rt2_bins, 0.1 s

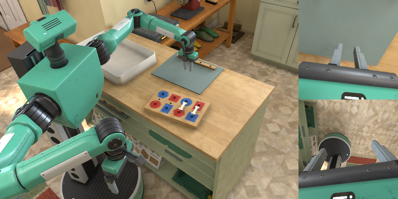R 523 -335 1133, 0 0 -100, 0 -100 0, 110. L 470 570 904, 0 0 -100, 97 -23 0, 28. Base. Camera 850 -691 1882, -35 65 -68, 92 39 -10

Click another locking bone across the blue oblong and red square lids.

0 128 128 128 128 128 128 0 124 147 128 127 128 127 191 128 128 128
